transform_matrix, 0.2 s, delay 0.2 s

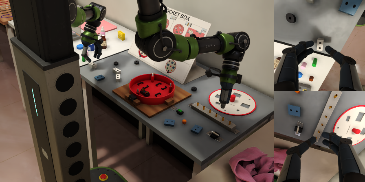R 428 -333 108, 6 4 -100, 86 50 7, 15, tips 0 -17 146, 12 15 146, -12 15 146. L 285 373 59, 11 2 -99, -98 -17 -11, 30, tips 0 24 145, 12 -23 146, -12 -23 146. Base. Camera -493 -922 836, 53 65 -55, 77 -63 1
right matrix: -0.504 0.862 0.060 0.428 0.864 0.503 0.036 -0.333 0.000 0.070 -0.998 0.108; gripper: 0.015; thumb: 0.000 -0.017 0.146; index: 0.012 0.015 0.146; middle: -0.012 0.015 0.146
left matrix: 0.171 -0.979 0.113 0.285 -0.985 -0.170 0.016 0.373 0.004 -0.114 -0.994 0.059; gripper: 0.030; thumb: 0.000 0.024 0.145; index: 0.012 -0.023 0.146; middle: -0.012 -0.023 0.146
base: 0.000 0.000 0.000

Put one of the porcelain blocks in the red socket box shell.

right matrix: -0.504 0.862 0.060 0.428 0.864 0.503 0.036 -0.332 0.001 0.070 -0.998 0.108; thumb: 0.000 -0.017 0.145; index: 0.012 0.016 0.147; middle: -0.012 0.016 0.147
left matrix: 0.178 -0.982 0.070 0.284 -0.984 -0.178 0.014 0.382 -0.001 -0.071 -0.997 0.046; thumb: 0.000 0.025 0.145
